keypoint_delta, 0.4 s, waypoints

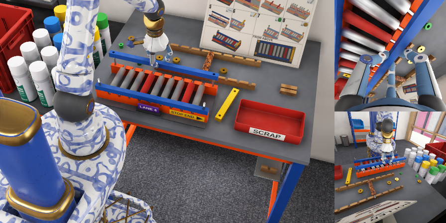R -46 970 1097, 2 100 7, 30 -7 95, 25, tips 0 -10 147, 19 17 147, -20 17 148. Base. Camera 1077, -1 75 66, 100 1 0

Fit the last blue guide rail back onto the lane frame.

R500506500501500504499500496t500537468i486469486m513470487 B500500500
